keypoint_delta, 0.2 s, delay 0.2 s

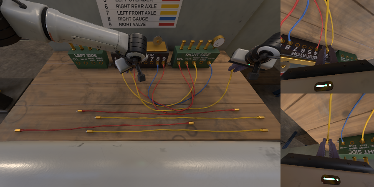R 516 392 412, 36 81 46, -84 6 53, 14. L -65 393 408, -21 84 51, -85 11 -52, 14. Base. Head 0 57. Camera 518, 0 84 54, 100 0 0

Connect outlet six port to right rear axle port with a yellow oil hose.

R467511517461500530480499505 L527511519558498526538498502 B500500500 E500500
